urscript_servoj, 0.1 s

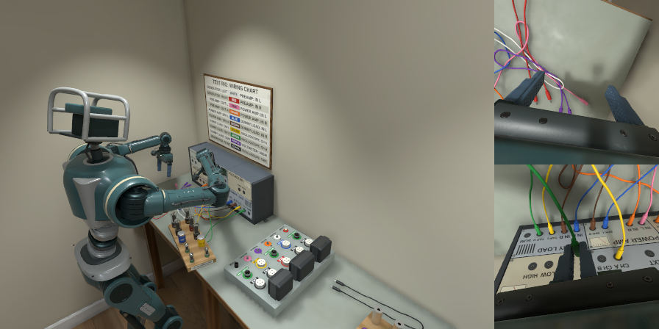R joints 77 15 -78 86 57 -87 62, 556 -15 1000, 38 4 -92, -9 100 0, 11. L joints 58 56 -53 82 76 -108 22, 460 394 958, -21 0 -98, -2 100 0, 98. Torso joints 446. Base. Camera -243 -1115 1779, 60 66 -44, 73 -68 -2
servoj([1.3441, 0.2679, -1.3546, 1.4962, 0.9916, -1.5182, 1.0797]) # right
rq_move(231) # right
servoj([1.0128, 0.9744, -0.9222, 1.4343, 1.3225, -1.8857, 0.3762]) # left
rq_move(27) # left
set_torso([0.446])
set_base([0.000, 0.000, 0.0000])

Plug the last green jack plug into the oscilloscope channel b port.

servoj([1.3726, 0.1128, -1.3522, 1.3461, 0.9536, -1.5619, 1.1827]) # right
rq_move(254) # right
set_base([0.000, 0.000, 0.0001])
